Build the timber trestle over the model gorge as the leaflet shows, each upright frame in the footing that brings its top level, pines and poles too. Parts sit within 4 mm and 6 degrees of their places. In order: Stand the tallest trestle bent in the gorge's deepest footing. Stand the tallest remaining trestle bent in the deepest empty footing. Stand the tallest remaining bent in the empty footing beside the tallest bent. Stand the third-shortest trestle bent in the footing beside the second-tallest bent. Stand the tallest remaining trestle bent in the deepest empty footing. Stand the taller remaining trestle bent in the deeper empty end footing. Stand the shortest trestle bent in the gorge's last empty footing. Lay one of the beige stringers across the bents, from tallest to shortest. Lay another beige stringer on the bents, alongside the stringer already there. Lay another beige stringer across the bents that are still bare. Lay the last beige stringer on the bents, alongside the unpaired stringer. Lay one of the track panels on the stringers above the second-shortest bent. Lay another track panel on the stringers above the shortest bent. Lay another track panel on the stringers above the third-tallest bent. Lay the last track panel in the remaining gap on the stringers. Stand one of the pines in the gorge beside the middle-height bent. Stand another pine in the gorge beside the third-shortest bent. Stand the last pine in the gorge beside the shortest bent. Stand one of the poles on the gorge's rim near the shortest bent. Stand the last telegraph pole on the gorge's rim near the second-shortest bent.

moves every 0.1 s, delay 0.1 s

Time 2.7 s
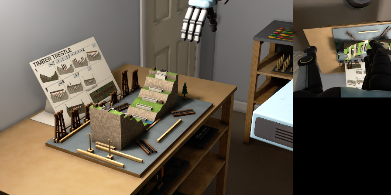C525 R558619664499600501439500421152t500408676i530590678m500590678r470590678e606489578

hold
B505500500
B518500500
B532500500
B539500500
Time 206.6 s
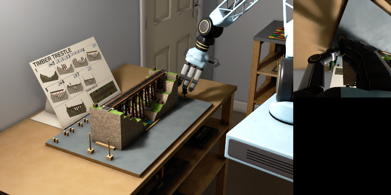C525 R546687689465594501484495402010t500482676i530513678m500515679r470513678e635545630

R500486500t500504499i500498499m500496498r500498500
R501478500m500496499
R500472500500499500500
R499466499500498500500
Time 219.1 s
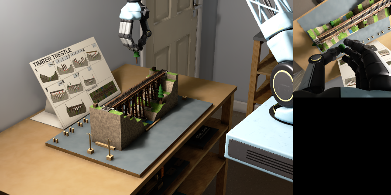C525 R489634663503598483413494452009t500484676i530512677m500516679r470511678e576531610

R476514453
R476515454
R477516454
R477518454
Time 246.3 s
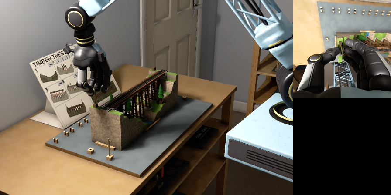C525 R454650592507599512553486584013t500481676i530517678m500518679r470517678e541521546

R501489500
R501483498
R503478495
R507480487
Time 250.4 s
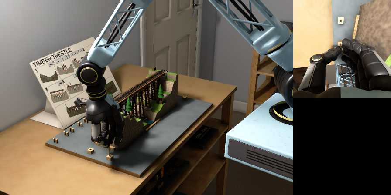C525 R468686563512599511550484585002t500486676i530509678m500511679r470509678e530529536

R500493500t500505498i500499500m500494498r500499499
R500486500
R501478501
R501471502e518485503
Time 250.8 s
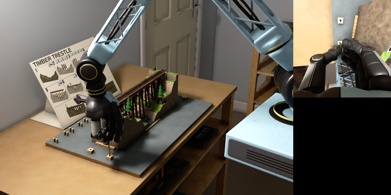C525 R468682563512599511550485585001t500487676i530509677m500511679r470509677e532527536

R502464504
R502459507500500500500
R504455511
R506454516500500500500
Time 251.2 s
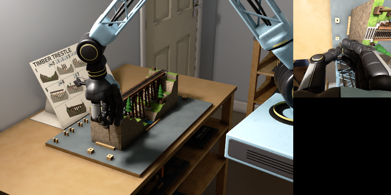C525 R468666565511599511550485585001t500487676i530509677m500511679r470508677e541520537

R508455524
R509459529500500500500
R511464535
R513469539
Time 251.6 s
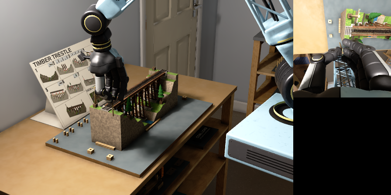C525 R472647576510599511550485585001t500487676i530509677m500511679r470508677e553512539

R515475543501500500500
R515481545
R516487547
R516491549
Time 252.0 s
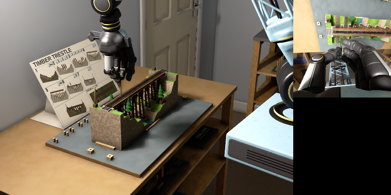C525 R479637595510599512550485585001t500487676i530509677m500511679r470508677e561509544

R516494549
R517496549501500501500
R517499549
R517500549
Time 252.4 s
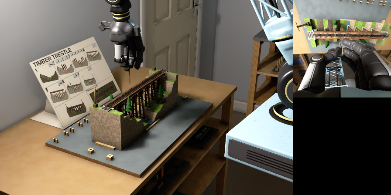C525 R486635616509599512550485585001t500487676i530509677m500511679r470508677e562509551

R517501550
R517501550500501501500
R517500549
R517500549501500501500
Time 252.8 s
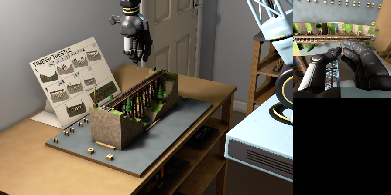C525 R493635638509599512551485585001t500487676i530509677m500511679r470508677e562511560

R516500549
R517500549
R517500549
R517500549501500501500
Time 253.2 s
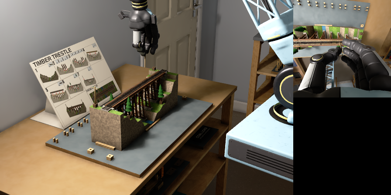C525 R500635660508599513550485585001t500487676i530509677m500511679r470508677e560515570

R516501547
R515501544
R512504538e501511524
R510508530
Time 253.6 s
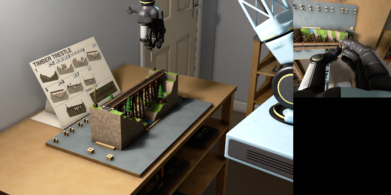C525 R507635679508599513551485585001t500487676i530509677m500511679r470508677e559520581

R507512519
R503515509
R501510503
hold
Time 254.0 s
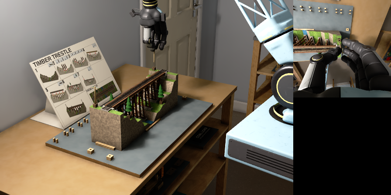C525 R509641687508599513551485585001t500487676i530509677m500511679r470508677e559524588

hold
hold
R499509500
R499516500500500499500
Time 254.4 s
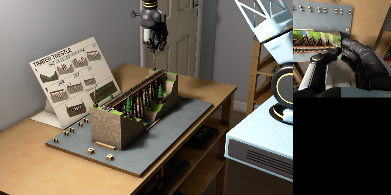C525 R509641687507599514551485585001t500487676i530509677m500511679r470508677e559524588

R499514500
R499506500
R501503500
R501504500
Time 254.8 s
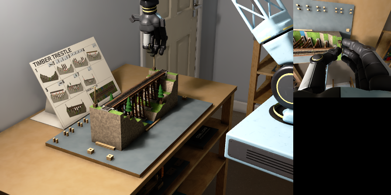C525 R509646687508599513550484585001t500487676i530509677m500511679r470508677e557526589

hold
hold
hold
hold
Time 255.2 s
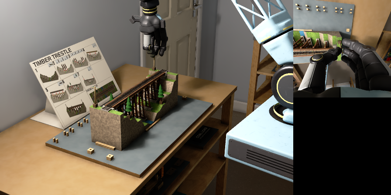C525 R509647687508599514550484585001t500487676i530509677m500511679r470508677e556526590

R499502500
R499505500t500503499
R500506500
R500506500t500502499r500501500
hold
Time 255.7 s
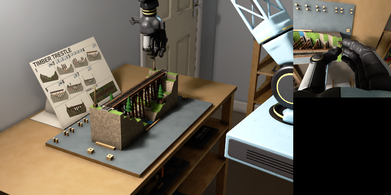C525 R509649687508599513550484585001t500487676i530509677m500511679r470508677e556527590

R500501500i500501500m500495498
hold
hold
Rt500501500m500498499
Rt500501500i500499500m500500501
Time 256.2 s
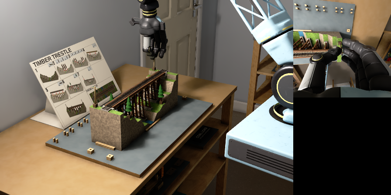C525 R509650687508599514550484585001t500486676i530509677m500511679r470509677e556527590

Rt500499500i500499500m500501500
Rt500499500i500501500r500501500
Rt500498500i500502500m500501499r500502500
Rt500498500i500503500r500503500
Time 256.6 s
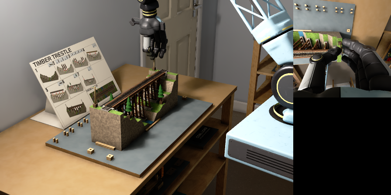C525 R509650687508599513550484585004t500485676i530509677m500512679r470510677e556527590

Rt500495500i500506500m500505500r500505500
Rm500505500r500505501
Rt500497500i500505501r500504501
Rm500501499r500503501
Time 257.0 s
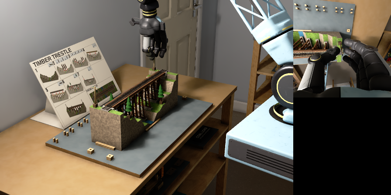C525 R509650687508599513550484585012t500481676i530515677m500517679r470514678e556527590

hold
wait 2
R500499500
R500497500
R500493500
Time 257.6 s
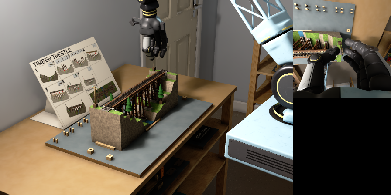C525 R509650687508599513550484585012t500481676i530516678m500517678r470516678e556527590

R500488500
R501483500
R501480497500503500500
R501477493500508500500
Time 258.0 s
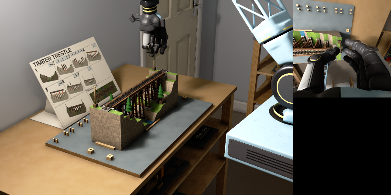C525 R509645687508599514550484585012t500481676i530516678m500517678r470516678e557526589

R502478488499512501500
R503483483498516501500
R504487481498518501500
R502490480499518501500
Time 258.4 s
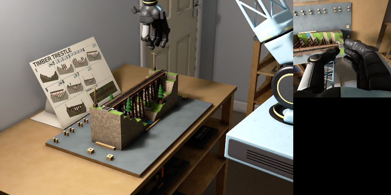C525 R510636682509599511565486575013t500481676i530516678m500517678r470516678e559522584

R503491481499518501500
R504492481498518501500
R504492482498518502500
R503492481499518502500
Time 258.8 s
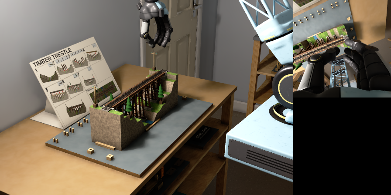C525 R512632674509599507583489555013t500481676i530516678m500517678r470516678e560518578

R503492479499518502500
R504492478499518501500
R504495480499516501500
R503500481500514501500
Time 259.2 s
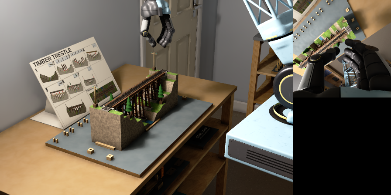C525 R513629665507600503595492530013t500481676i530516678m500517678r470516678e562514571

R502502487500510501500
R501501494
hold
hold
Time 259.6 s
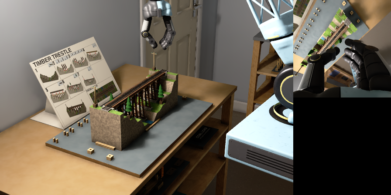C525 R514629659506600502599494516013t500481676i530516678m500517678r470516678e564512568

hold
hold
hold
hold
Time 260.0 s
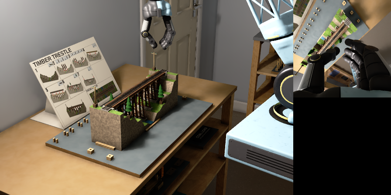C525 R514629659506600502598494516013t500481676i530516678m500517678r470516678e564512568

hold
hold
hold
hold
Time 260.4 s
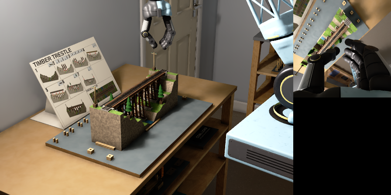C525 R514629659506600502598494516013t500481676i530516678m500517678r470516678e564512568

done
